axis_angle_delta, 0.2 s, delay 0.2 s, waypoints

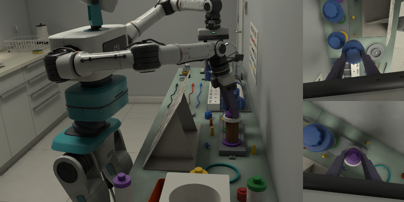R 584 58 959, 23 13 -97, 49 -87 0, 50. L 468 302 1078, 0 0 -100, -97 -26 0, 47. Base. Camera 733 -1151 1444, -35 88 -33, 94 34 -7

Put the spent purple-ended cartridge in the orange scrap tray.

right position: 0.0 0.0 2.6; gripper: 3.7
left position: 0.0 0.0 0.1; rotation: -0.10 0.37 -0.92 0.4; gripper: 3.4
base: 0.0 0.0 0.0
